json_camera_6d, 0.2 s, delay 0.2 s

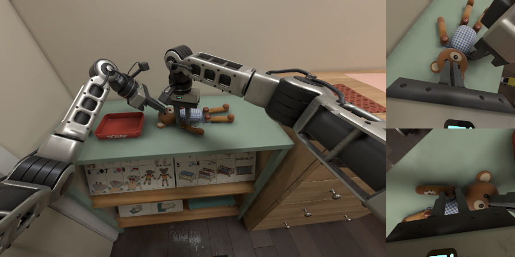R -37 -31 528, 0 74 68, -97 -16 18, 25. L -120 -77 549, 62 38 68, 35 64 -68, 5. Base. Camera 371, 0 -74 -68
{"right": {"position": [-0.037, -0.031, 0.528], "rotation": [-0.241, 0.658, -0.714, -0.970, -0.165, 0.176], "gripper": 0.025}, "left": {"position": [-0.120, -0.077, 0.549], "rotation": [0.697, -0.667, -0.264, 0.354, 0.640, -0.683], "gripper": 0.005}, "base": [0.000, 0.000, 0.000]}

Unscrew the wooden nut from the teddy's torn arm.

{"right": {"position": [-0.037, -0.031, 0.529], "rotation": [0.553, 0.566, -0.611, -0.833, 0.372, -0.409], "gripper": 0.040}, "left": {"position": [-0.120, -0.068, 0.557], "rotation": [0.706, -0.663, -0.248, 0.355, 0.634, -0.687], "gripper": 0.008}, "base": [0.000, 0.000, 0.000]}
